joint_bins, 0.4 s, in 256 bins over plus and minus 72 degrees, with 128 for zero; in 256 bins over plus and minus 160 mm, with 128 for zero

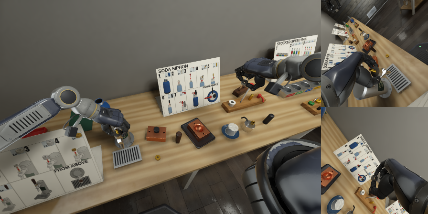R joints 107 85 -71 109 89 -58 -18, 421 -457 377, 27 -20 -94, 94 27 21, 9, tips 17 29 106, 18 62 108, 6 45 64, -10 42 58, -22 41 52. L joints 37 80 -93 87 111 -64 -58, 450 55 215, 0 1 -100, 17 98 1, 28, tips 15 -25 124, 24 -68 125, 6 -68 125, -10 -40 60, -21 -39 54. Torso joints 667. Base. Head -17 49. Camera 108 -24 726, 63 -20 -75, -30 -95 0

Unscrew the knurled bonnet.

128 128 128 128 128 128 128 14 128 128 128 128 128 128 128 128 128 128 128 128 128 128 128 136 144 110 154 94 167 212 32 128 126 127 128 130 127 128 129 127 128 128 127 127 128 126 127 128 128 128 128 128
